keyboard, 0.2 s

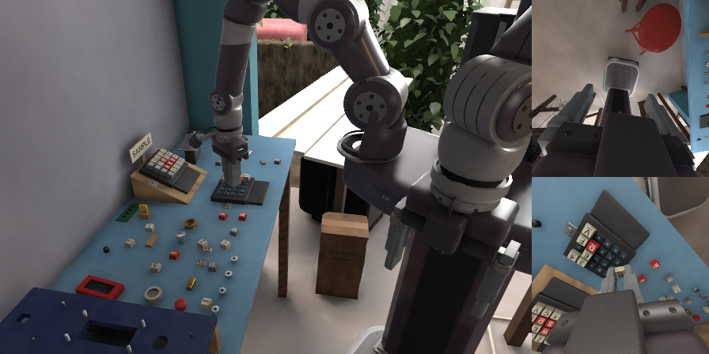R -94 515 815, 1 100 -1, 63 -1 -78, 17. L 199 336 305, 0 100 0, -72 0 69, 94. Base. Camera 585, -1 53 85, 100 1 0

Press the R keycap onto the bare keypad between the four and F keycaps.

R> a2 w41 e23 x4
